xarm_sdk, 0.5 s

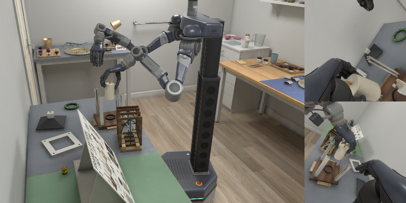R 603 55 1138, 1 21 -98, 9 97 21, 96, tips 15 -12 123, 21 106 124, 4 106 125, -13 107 122, -28 104 102. L 539 275 1076, 22 30 -93, -97 -1 -23, 47, tips 17 -16 125, 22 -78 126, 4 -78 126, -12 -90 122, -28 -92 108. Base. Camera 467 1717 1647, -11 -90 -42, -99 11 2
right.set_servo_cartesian([603.0, 54.6, 1137.8, 167.7, -0.5, 174.8])
right.set_gripper_position(850)
right.move_thumb(14.9, -12.0, 123.1)
right.move_index(21.1, 105.6, 124.2)
right.move_middle(4.0, 106.3, 125.3)
right.move_ring(-12.5, 106.7, 121.6)
right.move_little(-28.1, 104.4, 102.2)
left.set_servo_cartesian([538.8, 275.4, 1076.1, -166.1, 17.0, -85.4])
left.set_gripper_position(417)
left.move_thumb(17.0, -15.8, 124.6)
left.move_index(22.1, -77.8, 126.0)
left.move_middle(4.1, -78.0, 125.8)
left.move_ring(-12.4, -89.8, 121.6)
left.move_little(-27.7, -91.9, 108.3)
base.move(0.0, 0.0, 0.0)

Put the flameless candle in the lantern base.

right.set_servo_cartesian([602.8, 55.0, 1138.0, 167.7, -0.5, 174.8])
left.set_servo_cartesian([540.3, 266.1, 980.2, -166.1, 16.9, -85.1])
left.set_gripper_position(289)
left.move_thumb(17.0, -21.7, 123.9)
left.move_index(21.9, -74.7, 125.8)
left.move_middle(3.5, -74.5, 125.5)
left.move_ring(-12.5, -90.0, 121.6)
left.move_little(-27.6, -91.3, 108.8)
